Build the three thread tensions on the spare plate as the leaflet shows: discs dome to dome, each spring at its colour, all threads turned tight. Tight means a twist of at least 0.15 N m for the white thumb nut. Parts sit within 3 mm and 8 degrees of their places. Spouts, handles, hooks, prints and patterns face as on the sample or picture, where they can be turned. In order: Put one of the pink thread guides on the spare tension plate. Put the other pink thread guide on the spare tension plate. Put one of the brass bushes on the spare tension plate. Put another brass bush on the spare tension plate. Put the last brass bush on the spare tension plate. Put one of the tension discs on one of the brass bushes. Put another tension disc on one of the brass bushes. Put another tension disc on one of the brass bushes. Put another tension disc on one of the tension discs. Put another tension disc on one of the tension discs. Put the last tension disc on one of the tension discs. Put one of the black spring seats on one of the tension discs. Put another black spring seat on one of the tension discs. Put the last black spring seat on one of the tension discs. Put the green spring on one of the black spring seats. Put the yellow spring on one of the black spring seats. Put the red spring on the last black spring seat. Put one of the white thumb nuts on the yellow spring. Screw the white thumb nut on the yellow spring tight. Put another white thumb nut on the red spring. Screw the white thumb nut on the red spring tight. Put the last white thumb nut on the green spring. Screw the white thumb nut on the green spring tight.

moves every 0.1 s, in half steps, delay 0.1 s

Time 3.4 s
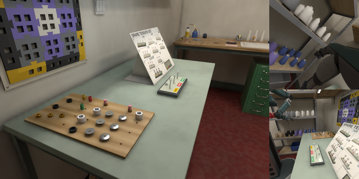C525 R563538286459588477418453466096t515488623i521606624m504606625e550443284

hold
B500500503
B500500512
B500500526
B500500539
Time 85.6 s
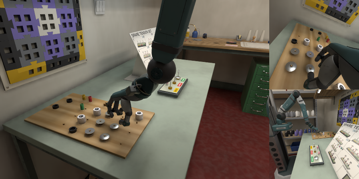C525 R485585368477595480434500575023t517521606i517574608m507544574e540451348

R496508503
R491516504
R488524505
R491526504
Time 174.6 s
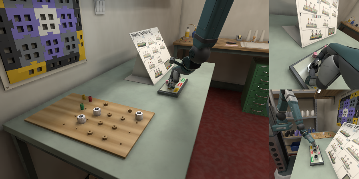C525 R543586443467594502508500600012t517527606i518564608m507544568e573456382

Rt499496500
Ri499503500
Rt500501500
Ri500502500
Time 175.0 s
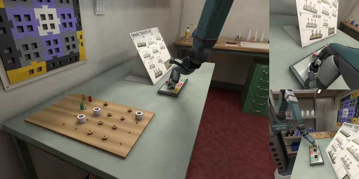C525 R543586443467594502508500600017t517523606i517568608m507544568e573456382

Ri500502500m500500503
Ri500501500m500500505
Rm500500505
hold
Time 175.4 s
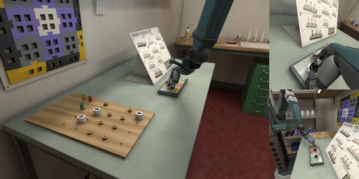C525 R543586443467594502508500600017t517525607i517569608m507544572e573456382

R500498500m500500502
R500488500
R500476500
R500456500
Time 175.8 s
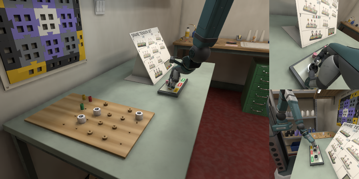C525 R543584443467594502508500600017t517525607i517569608m507544574e573454381

R500442500
R500448500
R500466500
R500484500
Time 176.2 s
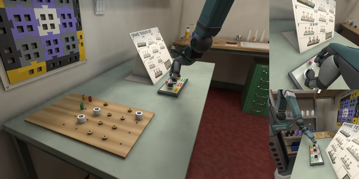C525 R543574443467594502508500600017t517525607i517569608m507544574e576447375

hold
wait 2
Rt500499501i500501502m499500501
Rt501494509i500508511m499500512
Rt501482516i501522517m498514535
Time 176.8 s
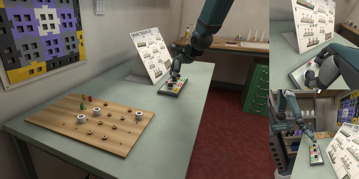C525 R543573443467594502508500600020t517523609i517572612m506543578e576447374

Rt500471515i503531513m499537546
Rt501472507i506525504m501557535
Rt498481501i506512499m502542517
Ri504503499m502526502
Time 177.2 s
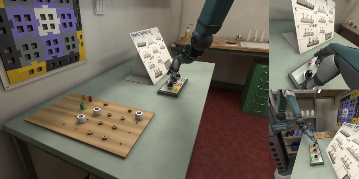C525 R543573443467594502508500600093t518491624i522603625m506594626e576447374

Rt498497499m501512499
Rm500507499
hold
R500490500i500503499
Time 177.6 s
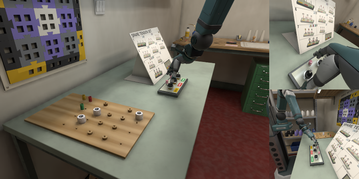C525 R543573443467594502508500600096t516488623i524603625m507606625e576447374

R498476499t500504501i500499500m500498500
R478468491501492498500t500517501i500489500m500488500
R451468477500482496500
R425478467499474493500t500513500i500493499m500489500
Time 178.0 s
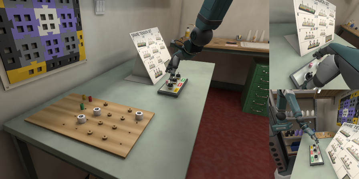C525 R539567441468595501502500600077t516502624i523592626m506596625e575443370

R409490459500470491500t499513500i500492499m500488500
R402500455500466491500t499515500i500489500m500488500
R400502454502466492500t500514500i500489500m500488500
R398502453503464490500t500511500i500488500m500488500
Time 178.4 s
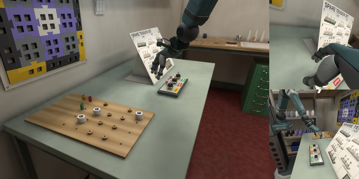C525 R520567432475597495479500598049t515518624i523582626m506582626e568443366

R398502453503464490500t500509500i500488500m500488500
R398504453503464490500i500488500m500488500
R398502453505464491500t500501499i500498499m500498499
R399502452505464491500t500499500i500498500m500498500
